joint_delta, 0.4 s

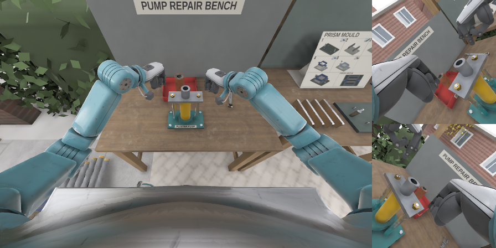R joints 41 31 -42 111 28 -60 25, 544 -94 261, 32 17 -93, 82 44 37, 0, tips 21 44 80, 17 47 124, 6 44 75. L joints 37 24 -31 113 28 -67 16, 546 97 286, 33 -18 -93, -82 43 -38, 0, tips 21 -44 80, 17 -48 125, 6 -44 74. Torso joints 388. Base. Head 0 58. Camera 112 0 650, 53 0 -85, 0 -100 0

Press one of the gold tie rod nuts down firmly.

R454490487472456555499500t500500500i499501501m500499501 Lt500500500i500500500m500500501 B500500500
